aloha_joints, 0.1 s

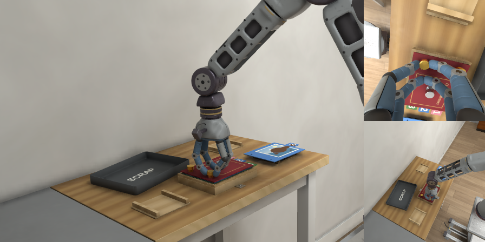R joints -17 20 113 0 47 2, 756 141 57, 0 0 -100, 97 26 0, 15, tips 18 -15 146, 18 16 146, -18 5 143, -18 -6 143. Torso joints 374. Base. Camera -68 998 492, 72 -65 -24, -68 -73 -6
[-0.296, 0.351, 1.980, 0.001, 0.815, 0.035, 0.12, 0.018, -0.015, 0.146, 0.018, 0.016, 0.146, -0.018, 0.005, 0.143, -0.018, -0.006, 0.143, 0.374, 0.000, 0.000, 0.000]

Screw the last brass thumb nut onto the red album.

[-0.302, 0.336, 2.007, 0.004, 0.802, 0.588, 0.00, 0.019, 0.000, 0.140, 0.018, -0.006, 0.137, -0.018, -0.007, 0.137, -0.018, 0.005, 0.137, 0.374, 0.000, 0.000, 0.000]
